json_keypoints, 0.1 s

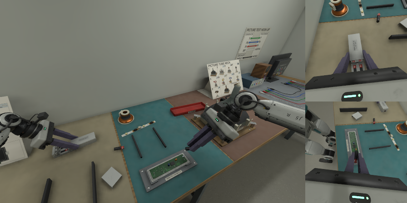R 435 -233 107, 2 59 -81, 100 -2 0, 13. L 615 310 26, 22 -55 -81, -93 -37 0, 51. Base. Camera 158 -16 530, 83 -15 -54, -17 -98 0
{"right": {"points": [433.4, -303.1, 204.6, 418.9, -232.2, 107.4, 451.9, -233.0, 107.6]}, "left": {"points": [589.4, 375.2, 123.5, 582.1, 296.7, 26.3, 648.3, 322.7, 26.3]}, "base": [0.0, 0.0, 0.000]}

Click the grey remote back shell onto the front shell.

{"right": {"points": [432.9, -294.5, 224.6, 419.4, -224.1, 127.5, 446.7, -224.0, 127.5]}, "left": {"points": [587.0, 374.6, 149.4, 584.1, 297.6, 52.2, 642.0, 320.5, 52.4]}}
